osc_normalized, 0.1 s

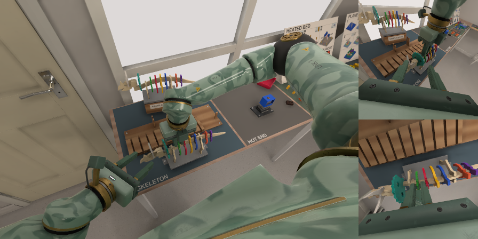R 366 -177 121, 0 0 -100, -10 -100 0, 14. L 324 -32 195, 45 -77 -45, -87 -50 0, 50. Base. Head -28 52. Camera 100 -36 641, 54 -29 -79, -48 -88 0

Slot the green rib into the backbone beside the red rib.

[0.001, -0.001, 0.004, 0.000, 0.000, 0.000, 0.64, 0.000, 0.000, 0.000, 0.000, 0.000, 0.000, 0.09, 0.000, 0.000, 0.000, 0.000, 0.000]
